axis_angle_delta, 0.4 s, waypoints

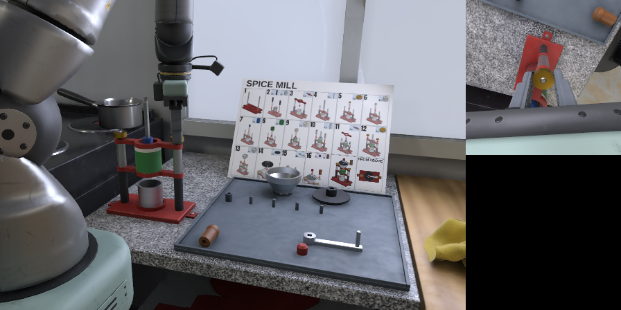R 490 7 187, 0 0 -100, -92 -39 0, 28. Camera -289 -352 414, 91 27 -30, 29 -96 1

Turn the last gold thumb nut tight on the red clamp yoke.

position: 0.1 0.1 -0.1; rotation: 0.01 0.01 -1.00 50.0; gripper: 0.0
